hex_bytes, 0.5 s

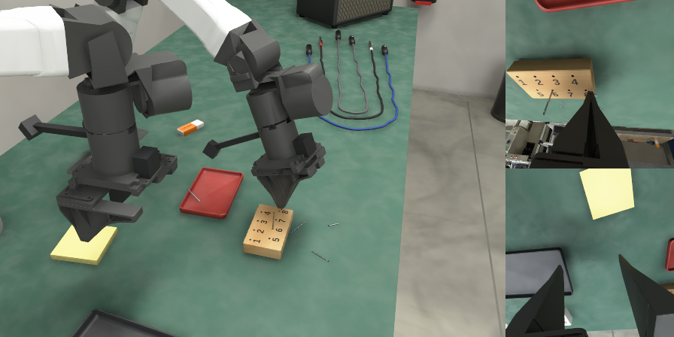R -204 408 476, 1 100 -4, 26 3 96, 75. L 48 486 605, 33 92 -22, 54 0 84, 1. Camera 523, 0 57 82, 100 -1 0

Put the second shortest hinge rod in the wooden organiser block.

8008008008008008000007FA8057D27F57FF80CFFF
